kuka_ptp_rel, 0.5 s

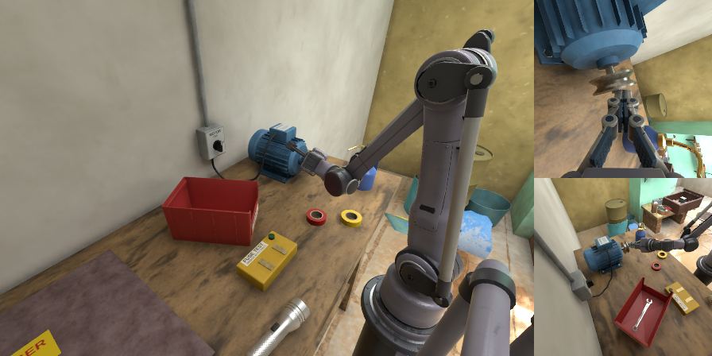R joints 22 13 149 -55 50 6, 386 -312 115, 37 -82 -44, -30 -55 78, 0. Camera 54 409 528, 51 -68 -53, -80 -60 0

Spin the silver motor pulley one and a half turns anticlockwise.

PTP_REL {A1 0.41, A2 9.49, A3 10.61, A4 0.20, A5 -0.34, A6 -0.31}
GRIP(0.1)
